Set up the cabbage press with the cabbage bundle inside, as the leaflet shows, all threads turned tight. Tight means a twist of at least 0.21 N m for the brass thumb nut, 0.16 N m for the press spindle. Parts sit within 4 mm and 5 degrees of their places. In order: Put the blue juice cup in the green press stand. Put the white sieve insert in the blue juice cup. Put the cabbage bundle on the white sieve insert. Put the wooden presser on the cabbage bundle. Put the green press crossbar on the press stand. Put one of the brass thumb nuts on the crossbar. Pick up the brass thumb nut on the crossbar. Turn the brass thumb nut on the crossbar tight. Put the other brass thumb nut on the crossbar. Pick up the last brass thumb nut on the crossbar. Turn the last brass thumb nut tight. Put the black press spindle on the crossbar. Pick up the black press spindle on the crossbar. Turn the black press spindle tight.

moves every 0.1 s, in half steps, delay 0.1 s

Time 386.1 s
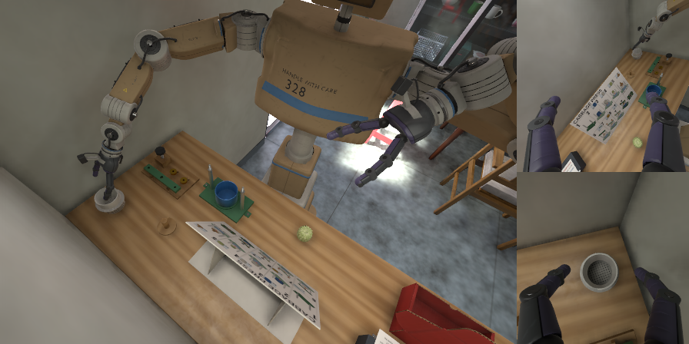C554 R378689367457584467439500579098t500442646i500557647e431598431 L550583327422558477491526596126t500575646i500426647e646570331

hold
hold
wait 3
R506496499
hold
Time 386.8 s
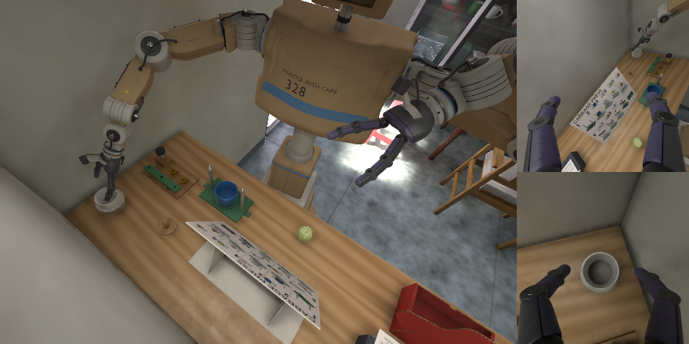C554 R379690367457584466439500579098t500442646i500557647e431599431 L550583327422558477491526596126t500575646i500426647e646570331

hold
hold
R506510499498500502500
R508526497498498502500
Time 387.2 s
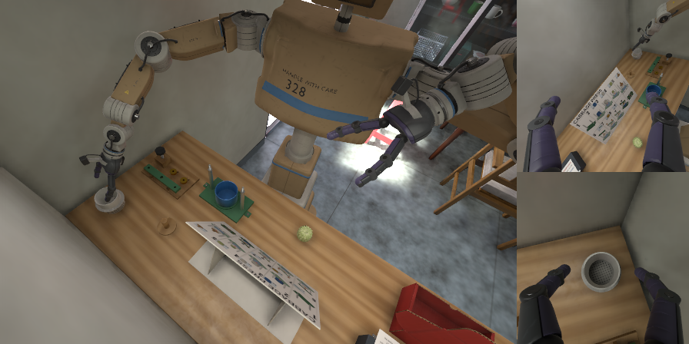C554 R379690366457584466439500579098t500442646i500557647e431599431 L550583327422558477491526596126t500575646i500426647e646570331

R506542499
R504546499
R504544501
R504540501
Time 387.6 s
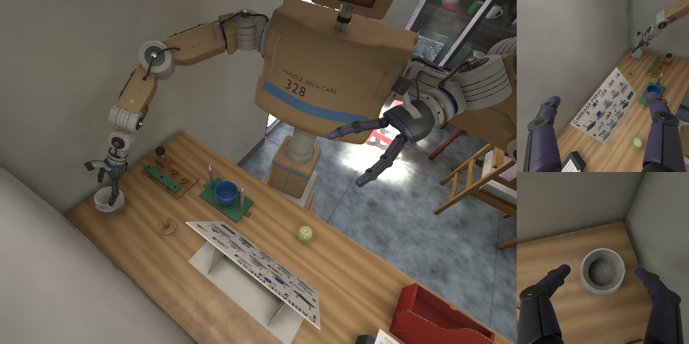C554 R379698365456583466438500579098t500442646i500557647e433605428 L550583327422558477491526596126t500575646i500426647e646570331

R505530503
R505522503
hold
R502500502
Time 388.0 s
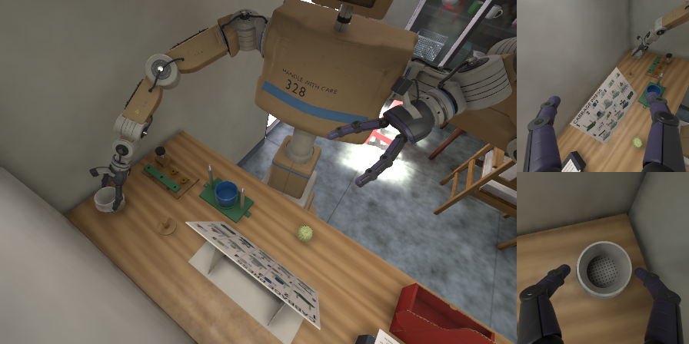C554 R380705365457583466438500579098t500442646i500557647e437611425 L550583327422558477491526596126t500575646i500426647e646570331

hold
hold
Rt500506500i500494500
Rt500512500i500488500
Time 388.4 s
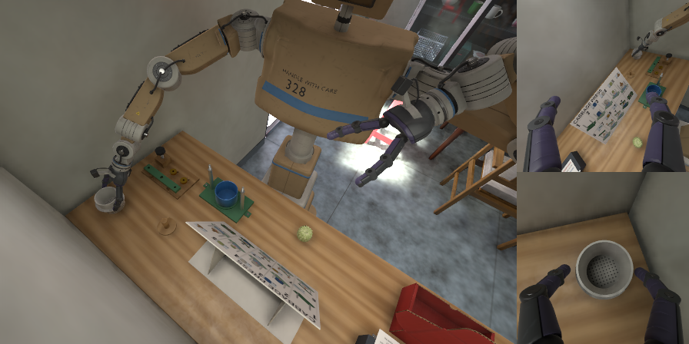C554 R380706365456583466438500579098t500442646i500557647e437612425 L550583327422558477491526596126t500575646i500426647e646570331

Ri500488500
Rt500507500i500489500
Rt500504500i500495500
Rt500494500i500498500
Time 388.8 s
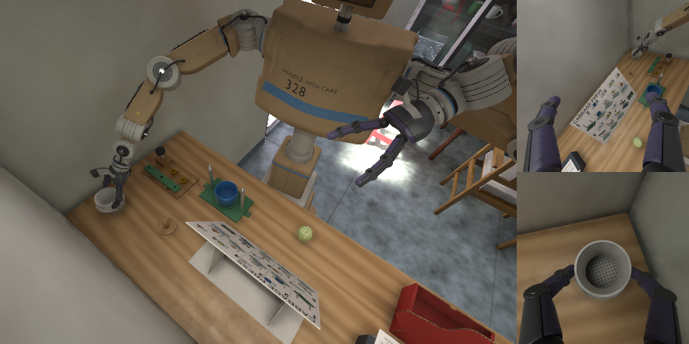C554 R380706365456583466438500579076t500453646i500545647e437612425 L550583327422558477491526596126t500575646i500426647e646570331

Rt500499500i500491499
Rt500505500i500484498
Rt500513499i500478497
Rt500516499i500480497
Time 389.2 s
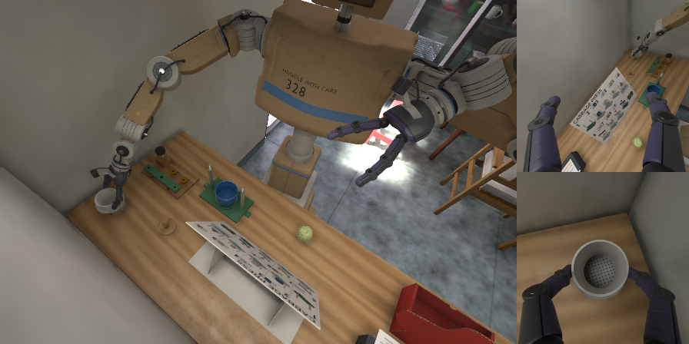C554 R380706365456583466438500579073t500451646i500540646e437612425 L550583327422558477491526596126t500575646i500426647e646570331

Ri500480497
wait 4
R503494504
hold
hold
hold
R505466503
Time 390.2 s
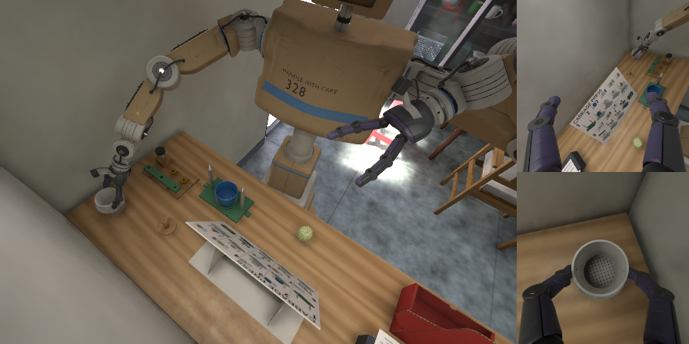C554 R379706365456583466438500579072t500451646i500540646e437612425 L550583327422558477491526596126t500575646i500426647e646570331

R512438502500498500500
R539426502502492500500
R569428499504486499500
R592438493504482499500
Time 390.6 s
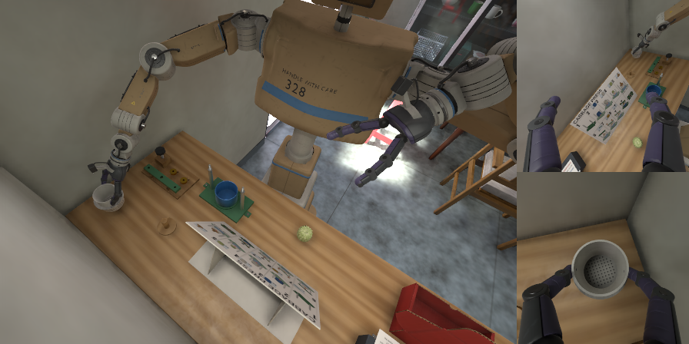C554 R383697365457583465436500577072t500451646i500540646e432603430 L550583327422558477491526596126t500575646i500426647e646570331

R600450489504482497500
R607456488502482498500
R606458492502484498500
R607460496502484498500
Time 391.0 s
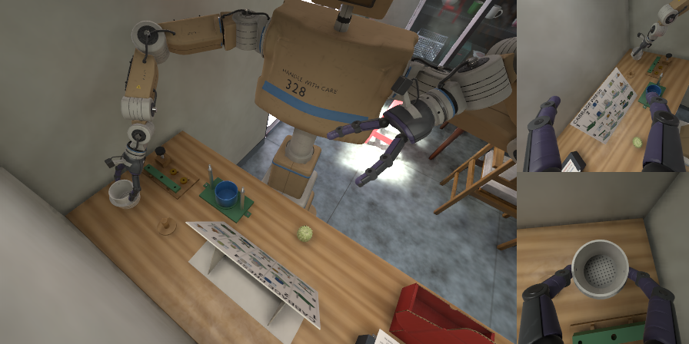C554 R402686363462584461427499569072t500451646i500540646e429593436 L550583327422558477491526596126t500575646i500426647e646570331

R606460500500482500500
R607460506498482500500e501476494
R602462513498484500500
R586466516498486498500
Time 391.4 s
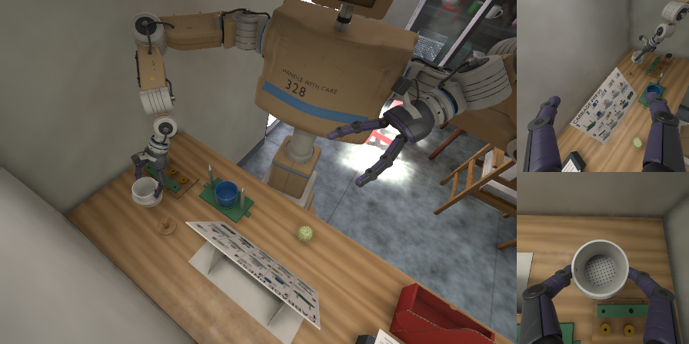C554 R424679363467584457419499559072t500451646i500540646e428589436 L550583327422558477491526596126t500575646i500426647e646570331

R568472517498488498500
R538484512
R515492506500496500500
hold
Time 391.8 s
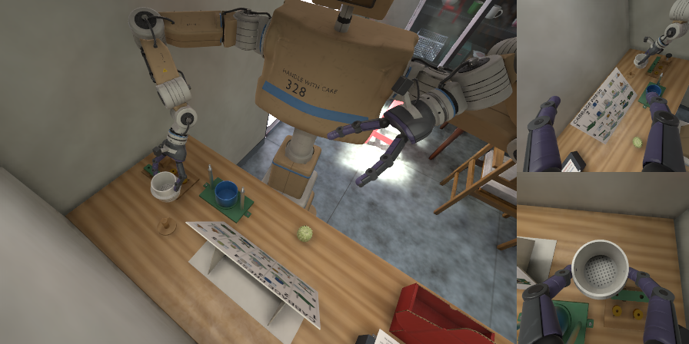C554 R437673365471583453415500553072t500451646i500540646e428586436 L550583327422558477491526596126t500575646i500426647e646570331

hold
hold
R503496504
B499503500
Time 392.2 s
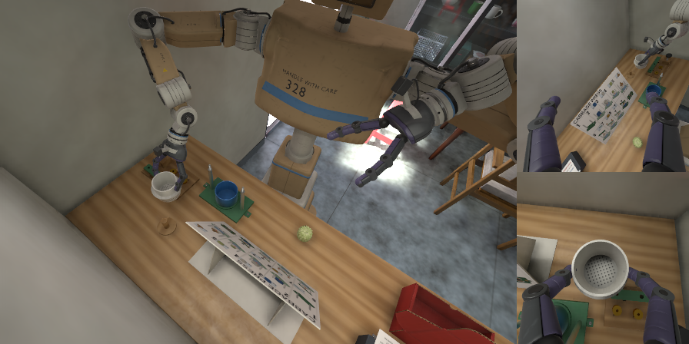C554 R438673365471583453415500552072t500451646i500540646e428586436 L550583327422558477491526596126t500575646i500426647e646570331

B495510500
B488521500
B482531499
B478539499
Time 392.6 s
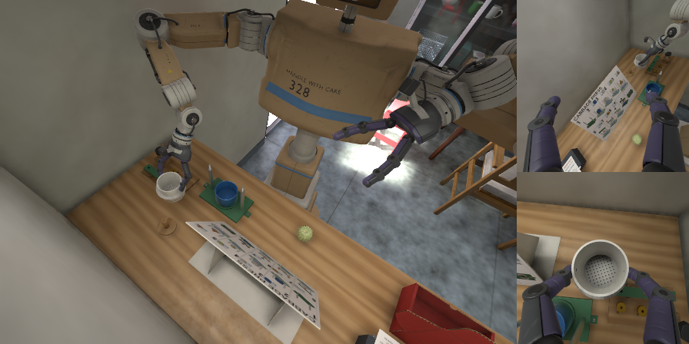C554 R443674366471583453415500552072t500451646i500540646e433586437 L556583327422558477491526596126t500575646i500426647e652570331

B475544499
B473547500
B473547500
B475543499
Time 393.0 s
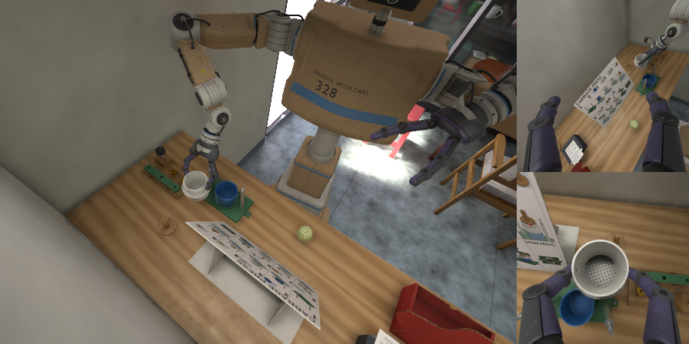C554 R465673368471583453415500552072t500451646i500540646e453586439 L578583329422558477491526596126t500575646i500426647e671570333

B480534499
B486526500
B492515500
hold
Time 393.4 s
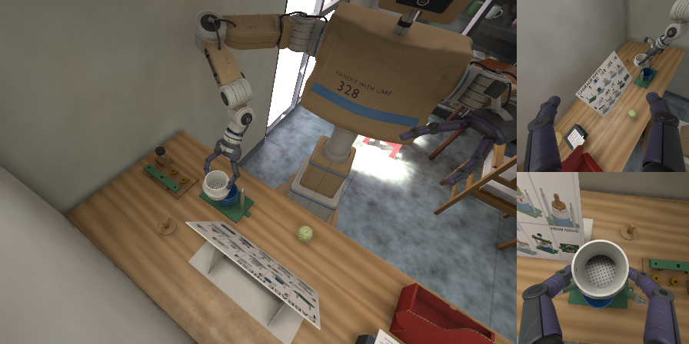C554 R481673369471583453415500552072t500451646i500540646e470586440 L594583330422558477491526596126t500575646i500426647e687570334

hold
hold
hold
hold
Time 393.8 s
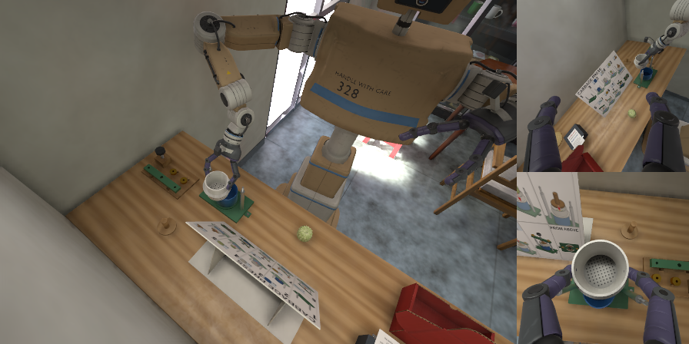C554 R480674370471583453415500552072t500451646i500540646e472586441 L593583330422558477491526596126t500575646i500426647e689570334

hold
hold
hold
R514508522
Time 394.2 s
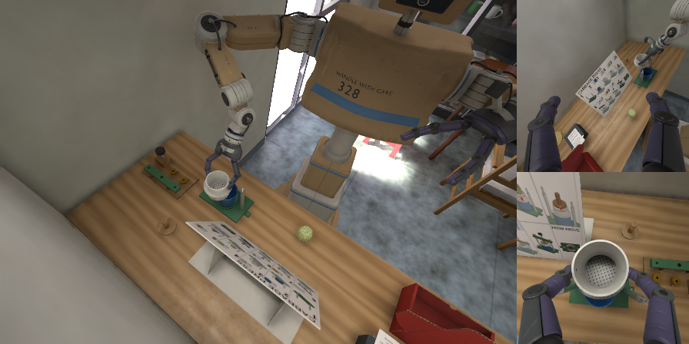C554 R481673370471583453415500552072t500451646i500540646e472586441 L593583330422558477491526596126t500575646i500426647e689570334

R527518540
R535526551
R532528547
R521530531
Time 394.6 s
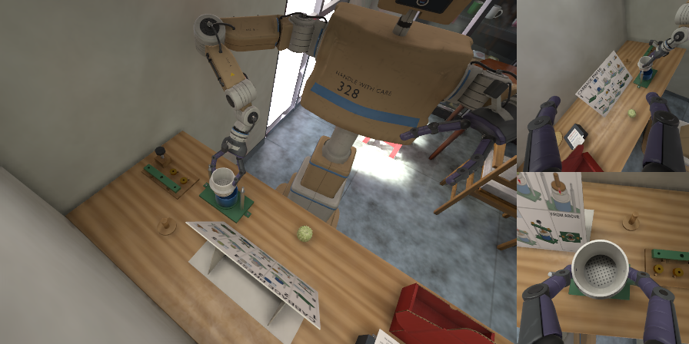C554 R486678377471583453415500552072t500451646i500540646e471588442 L593583331422558477491526596126t500575646i500426647e689570334

R508528513
R502516502
R500504502
hold
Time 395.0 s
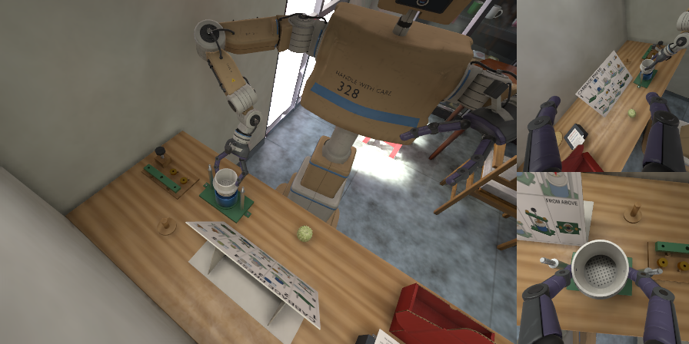C554 R487683379471583453415500552072t500451646i500540646e471592443 L593583330422558477491526596126t500575646i500426647e689570334

hold
R502496502
hold
hold
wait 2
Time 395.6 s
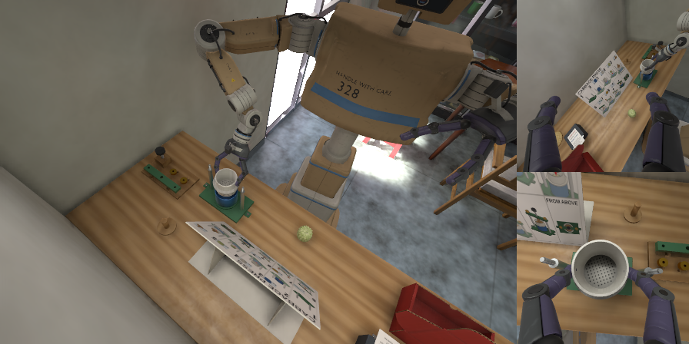C554 R487683380471583453415500552072t500451646i500540646e471593443 L593583330422558477491526596126t500575646i500426647e689570334

R502498502
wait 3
R502512502498500500500
R500528502496500501500
R499540504
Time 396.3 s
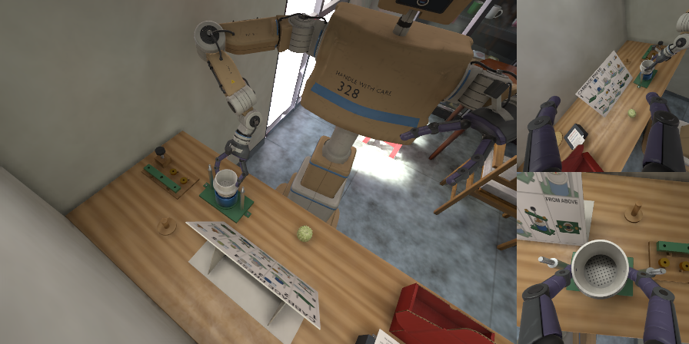C554 R487685379471583452415500552072t500451646i500540646e471593443 L593583330422558477491526596126t500575646i500426647e689570334

R498542502e503536508
R502538502e505534503
R502532502
R502522502
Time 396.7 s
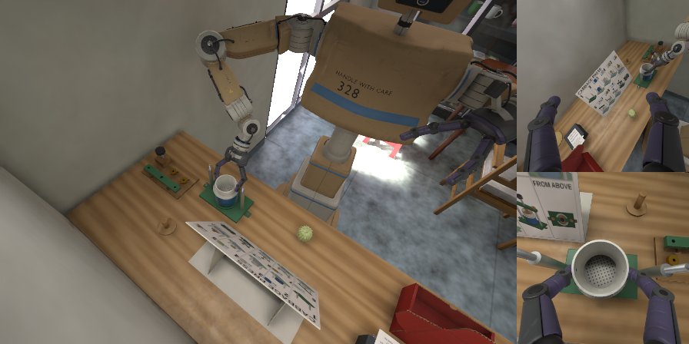C554 R487694380471583452415500553072t500451646i500540646e471600444 L593583330422558477491526596126t500575646i500426647e689570334

R502514502
R503506504
hold
R500498502
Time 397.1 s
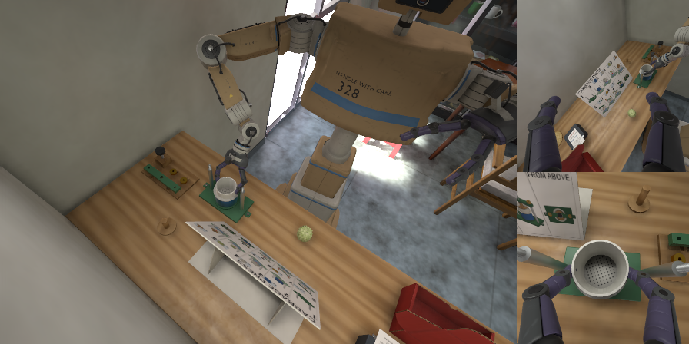C554 R487697380471582451415501552072t500451646i500540646e472602444 L593583330422558477491526596126t500575646i500426647e689570334

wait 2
Rt500511500i500485499
Rt500504500i500495500
Rt500499500i500501500
Rt500497500i500503500
Rt500495500i500504500
Rt500490500i500514500
Rt500494500i500511500
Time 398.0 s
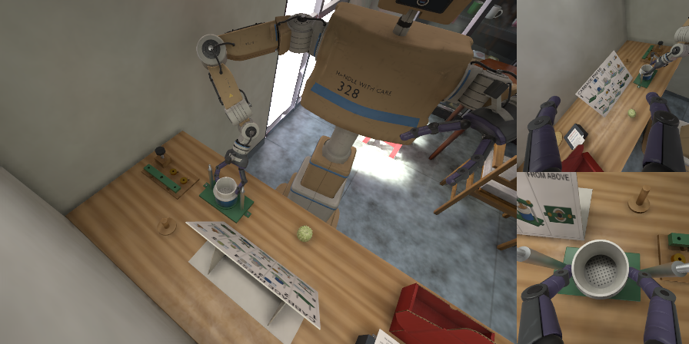C554 R487697380471582451415501552079t500448646i500543646e472603444 L593583330422558477491526596126t500575646i500426647e689570334

Rt500499500
Rt500503500i500502500
Rt500503500
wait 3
R502468502
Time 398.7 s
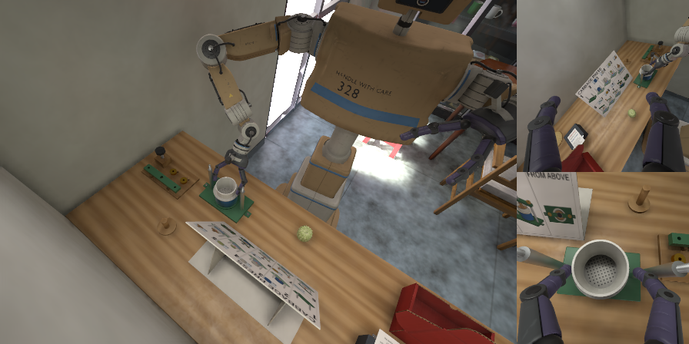C554 R487697380471582451415501552092t500445646i500554647e472603444 L593583330422558477491526596126t500575646i500426647e689570334

R502436502
R502408502
R506396499
R519394495502496500500
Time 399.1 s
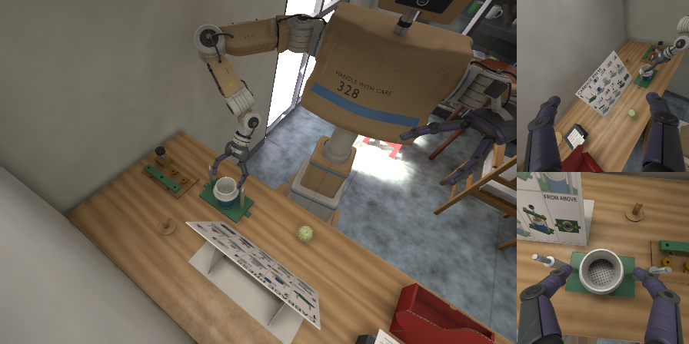C554 R487684380471582451415501552092t500445646i500554647e470597446 L593583331422558477491526596126t500575646i500426647e689570334

R538400485502490502500e510434454
R567428475504482501500e521442421
R589458463505478503500
R602482456505476503500
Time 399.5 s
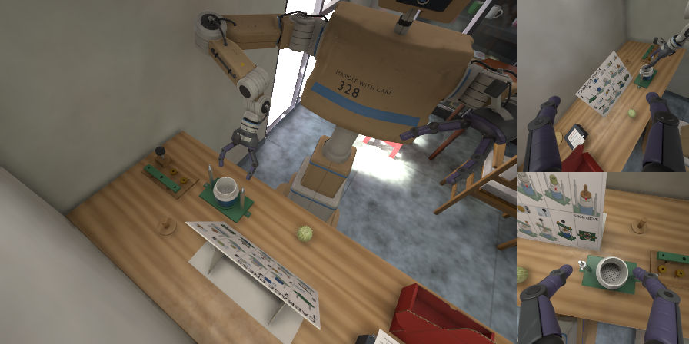C554 R497667376476583449410501544092t500445646i500554647e472585439 L593583331422558477491526596126t500575646i500426647e689570334

R606496454504476501500
R604510456506476501500
R602518454504474501500
R600526453504474499500
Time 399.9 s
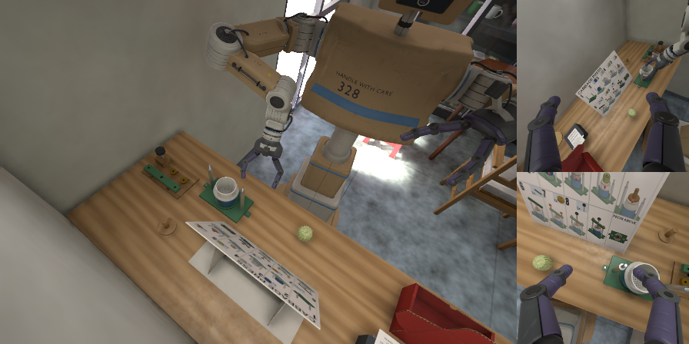C554 R518668366483584449404498528092t500445646i500554647e483583418 L593583330422558477491526596126t500575646i500426647e689570334

R594532454502476500500e557526440
R594538454502478500500
R594542454502478498500
R592544454501482496500
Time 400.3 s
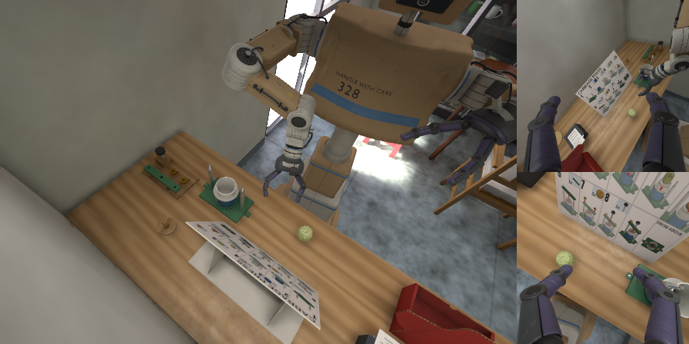C554 R538675355492586449401497511092t500445646i500554647e497588404 L593583330422558477491526596126t500575646i500426647e689570334

R586548455499484496500
R586554457500486498500
R579558462498488498500
R560562474497488496500
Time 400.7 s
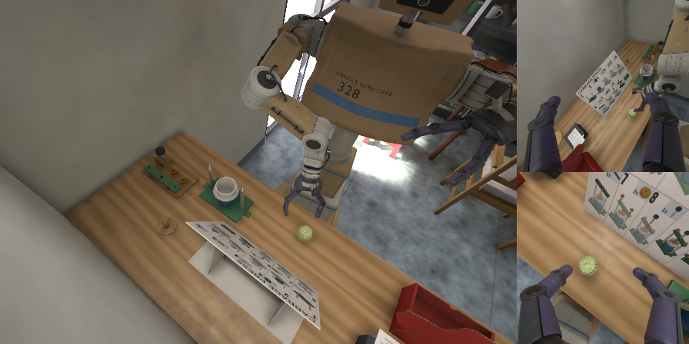C554 R557686346498586450400499501092t500445646i500554647e510598396 L593583330422558477491526596126t500575646i500426647e689570334

R538564485497490496500
R515554495500494498500
R502542500
R494520501
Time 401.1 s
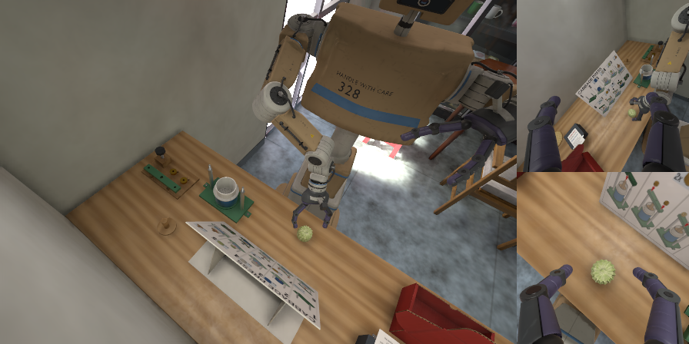C554 R565699342502586450400500495092t500445646i500554647e519607394 L593583330422558477491526596126t500575646i500426647e689570334

R496506503
R496498503498500500500
hold
hold
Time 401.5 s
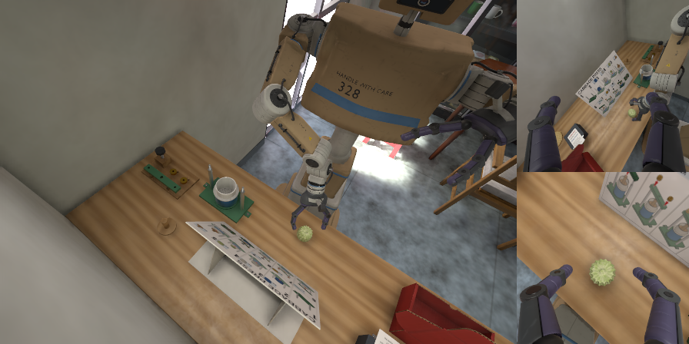C554 R565701342502586449400500495092t500445646i500554647e519609395 L594583330422558477491526596126t500575646i500426647e689570334

hold
hold
hold
R497498505
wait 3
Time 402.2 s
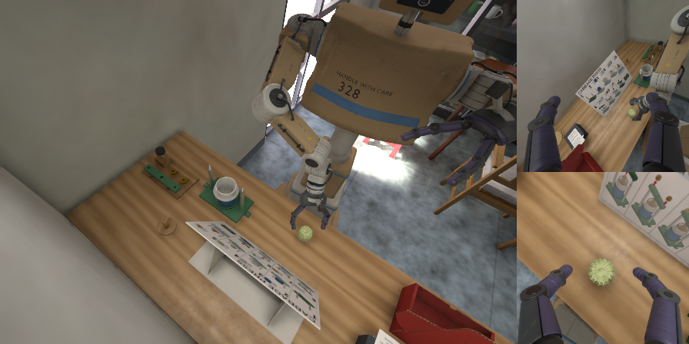C554 R564701342502586449400500495092t500445646i500554647e519609395 L594583330422558477491526596126t500575646i500426647e689570334

R499516504t500510500i500490500
R499534504t500503500i500495500
R501546504500498498500t500502500
R500544502t500499500i500495500
